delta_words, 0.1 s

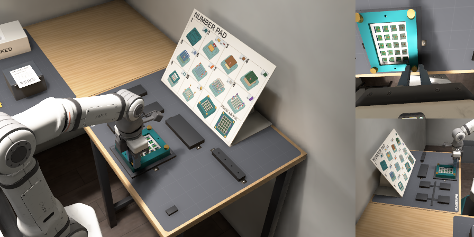R -130 936 802, 0 100 0, 59 0 -81, 21. Camera 985, 0 69 73, 100 0 0

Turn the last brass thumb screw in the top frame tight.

R right 0 ccw 29 tipleft 1
